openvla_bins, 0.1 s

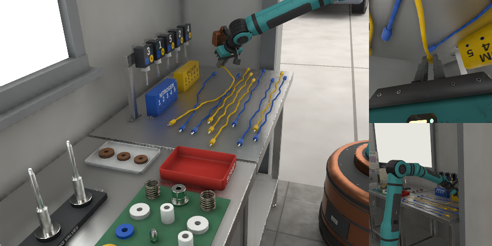R 168 -273 1641, -27 46 85, -87 26 -42, 13. Camera 1349, -6 -90 -44

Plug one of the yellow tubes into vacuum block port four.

125 132 122 127 115 120 0
